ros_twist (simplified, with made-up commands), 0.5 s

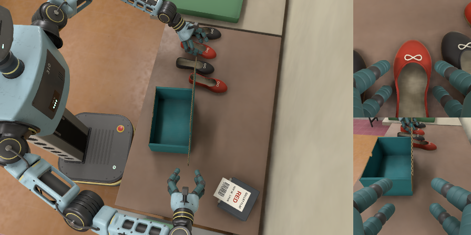R 591 -246 222, 0 87 -50, 100 0 0, 46, tips 19 -31 131, 19 31 131, -19 31 131, -19 -31 131. L 603 374 34, 66 -24 -71, -33 -94 1, 53, tips 19 35 131, 19 -35 131, -19 -35 131, -19 35 131. Base. Camera 610 -378 1158, -7 33 -94, 100 9 -4

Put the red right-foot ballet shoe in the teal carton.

right_twist: {linear: {x: 0.000, y: 0.000, z: 0.000}, angular: {x: 0.00, y: 0.00, z: 0.00}}
right_gripper: {position: 0.046}
right_thumb: {thumb_x: 0.000, thumb_y: 0.000, thumb_z: 0.000}
right_index: {index_x: 0.000, index_y: 0.000, index_z: 0.000}
right_middle: {middle_x: 0.000, middle_y: 0.000, middle_z: 0.000}
right_ring: {ring_x: 0.000, ring_y: 0.000, ring_z: 0.000}
left_twist: {linear: {x: 0.000, y: 0.000, z: 0.000}, angular: {x: 0.00, y: 0.00, z: 0.00}}
left_gripper: {position: 0.037}
left_thumb: {thumb_x: 0.000, thumb_y: -0.018, thumb_z: -0.001}
left_index: {index_x: 0.000, index_y: 0.021, index_z: -0.002}
left_middle: {middle_x: 0.000, middle_y: 0.020, middle_z: 0.000}
left_ring: {ring_x: 0.000, ring_y: -0.020, ring_z: 0.000}
cmd_vel: {linear: {x: 0.000, y: 0.000}, angular: {z: 0.000}}
